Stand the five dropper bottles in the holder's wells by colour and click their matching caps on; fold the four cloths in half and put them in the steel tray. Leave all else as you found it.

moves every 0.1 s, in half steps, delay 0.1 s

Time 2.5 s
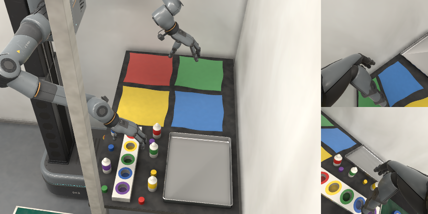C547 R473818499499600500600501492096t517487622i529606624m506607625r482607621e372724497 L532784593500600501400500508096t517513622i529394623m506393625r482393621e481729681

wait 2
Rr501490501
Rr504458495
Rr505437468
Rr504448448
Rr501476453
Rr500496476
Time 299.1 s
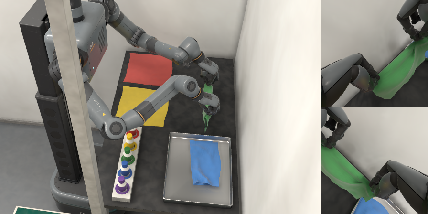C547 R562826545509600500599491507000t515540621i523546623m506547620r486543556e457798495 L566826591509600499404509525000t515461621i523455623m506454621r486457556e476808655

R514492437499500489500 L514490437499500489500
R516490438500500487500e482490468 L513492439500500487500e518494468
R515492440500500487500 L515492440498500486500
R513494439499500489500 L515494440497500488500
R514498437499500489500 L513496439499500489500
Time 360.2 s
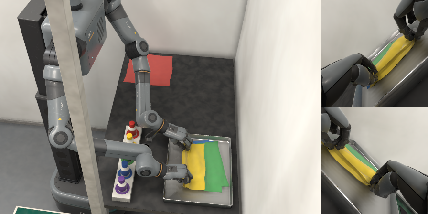C547 R532863480536593499593464513000t517539623i524554625m506552624r486543556e410795486 L535864526537593498409536522000t518451622i525436623m506442624r486457556e478792613

R500500500
hold
hold
R496498499500500503500 L497498500500500503500
R493498499 L492498501
R492498501500500503500 L489498501500500503500
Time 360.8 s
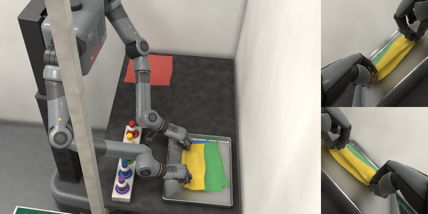C547 R531863480535594499593465513000t517539623i524554625m506552624r486543556e410795486 L534863526535593498409535522000t518451622i525436623m506442624r486457556e478792614

R489496501 L489498501500500503500
R489496501499500502500 L492498501500500503500
R492498501500500503500 L492498501500500503500
R494498501500500503500 L492498501
R496498499 L494498501
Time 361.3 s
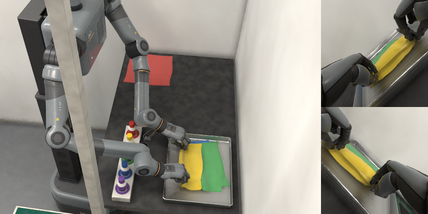C547 R529862481533594499594467513000t517539623i524554625m506552624r486543556e408795486 L532863526533594498408533522000t518451622i525436623m506442624r486457556e478792615

R496498499
hold
hold
hold
R500498500500500503500t503522490i499486494m500491495r500500501 L499498502500500503500t502482491m500511495r500500501
R500496500499500504500t501510496i500496497m500500498r500499504 L499496502501500506500t501496497i500503499m500504498r500501504
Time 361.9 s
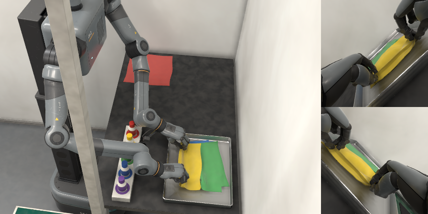C547 R528862480532595499594468513000t517539623i524554625m506552624r486543556e407795485 L531863526533594498408532522000t518451622i525436623m506442624r486457556e478793615

R500494500499500504500t500495500i501508499m500510500r500500506 L499496502501500506500t499515501i500499501m500495500r500501505
R499494502499502504500t500488501i501515501m500514501r500498508 L497496500499500504500t499520502i500497501m500491501r500503507
Rt500485502i501514501m500514502r500498507 Lt498524502i500496501m500490501r500502507
Rt500490501i501508500m500508501r500499504 Lt499513501m500494501r500501505
Ri500501499m500502500r500500502 Lm500498500
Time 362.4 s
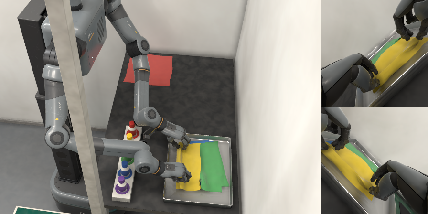C547 R528861481529596498595471512022t517528624i525567625m506567625r487540566e407795486 L531862526529596498407529522022t517472623i525433624m506433624r487460565e478793616

hold
Lt500499500
R500496500502498501500 L500496500
R500490500500498503500 L502490501500500503500
R501482498499500504500 L502482501501500506500
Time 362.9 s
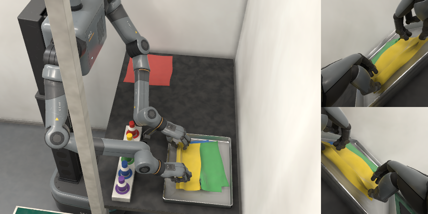C547 R528860480528596499595472513025t517526623i525567624m506567624r487540567e407794485 L531861526529596498407529523024t517473623i525433624m506432624r487460566e478793616

R502476501501500506500 L503476500501502506500
R505470504502500507500 L504468501501502506500
R506464505501500508500 L508462506499500507500
R513458510501500508500 L514458511500500510500e521490522
R519454515501500508500 L517456514501500511500e525486523
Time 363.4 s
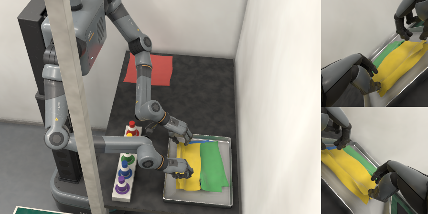C547 R529851482522598500597479512025t517526623i525567624m506567624r487540567e409792481 L532852527522598498405522523024t517473623i525433624m506432624r487460566e482791621

R522456517500500510500 L521456519503500510500
R522456517501500511500 L522458517501500508500
R520458516501500511500 L520460516500500510500
R519462515501498508500 L517462514500500510500
R514468514499498507500 L516466512502500507500
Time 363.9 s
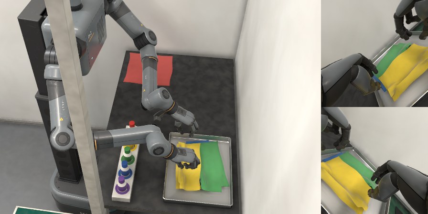C547 R535840486512599500598488513025t517526623i525567624m506567624r487540567e416789479 L538841531512599499404512523024t517473623i525433624m506432624r487460566e487788627

R513472513499500507500 L514472511501500506500
R513476510501500506500 L513476510501500506500
R509480507502500504500 L510482510501500506500
R506484505500500503500 L506484505
R505488504499500502500 L503490502
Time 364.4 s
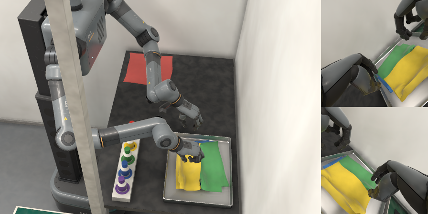C547 R538834489508600501599492513025t517526623i525567624m506567624r487540567e421788477 L540835534508600499403508524024t517473623i525433624m506432624r487460566e490786629

R502494504 L503494502
hold
hold
Rt500499500i500501500m500501500 L499500502t500502500i500499500m500499500
R498500506502500501500t500494500i501507500m500507500 L498500509500500503500t500507500i501493500m500493500
R498500516t500488500i501512500m500512500 L498500516t500513500i501488500m500488500e505496517
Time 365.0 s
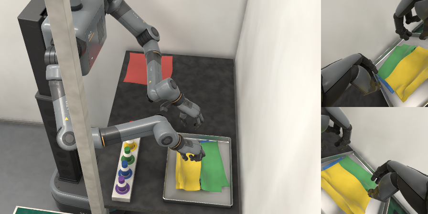C547 R538833489507600500599493513025t517526623i525568624m506568624r487540567e422788478 L541834534507600499403507524026t516474623i525432624m506432624r487460566e490786629

R496500527499502502500t500484500i501516500m500516500 L496500527t500516500i501484500m500484500
R494500536499502502500 L494500539
R491502547500500503500 L493502551500500503500m500494500
R491502557500500503500t500497500 L491500559
R489502565500502503500 L491500569500500503500
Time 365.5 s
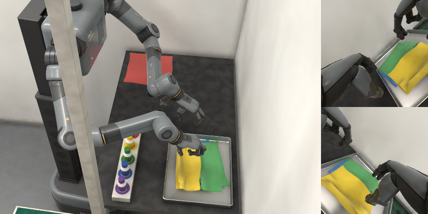C547 R536833499505600501599495512058t517509623i527584624m506585624r487540567e422791481 L539834545506600499403506524059t516491623i527415624m506415624r487460566e489787641

R487502574500502503500 L489502575501500506500e488498572
R487502574500502503500 L487502577
R488502570499502504500 L490500574502502504500
R490502564 L490500567502502504500
R491502557500500503500 L492502558500500503500
